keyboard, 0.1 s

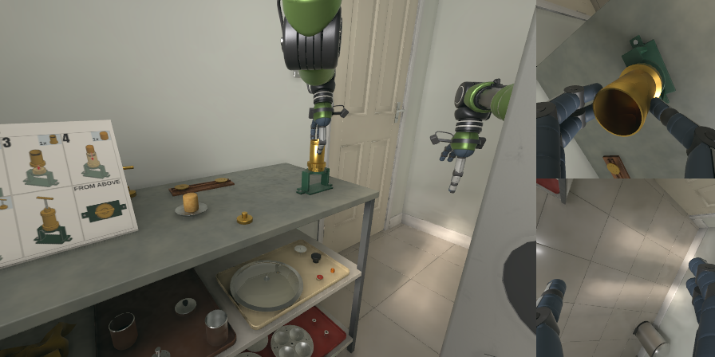R 582 220 765, 14 89 43, 35 -45 82, 126, tips 0 -75 146, 12 74 147, -12 74 147. L 173 148 857, 0 93 36, 1 36 -93, 47, tips 0 32 145, 12 -32 146, -12 -32 147. Base. Camera 1093, 0 30 95, 100 0 0

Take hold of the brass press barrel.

L> a1 w1 e12 x14
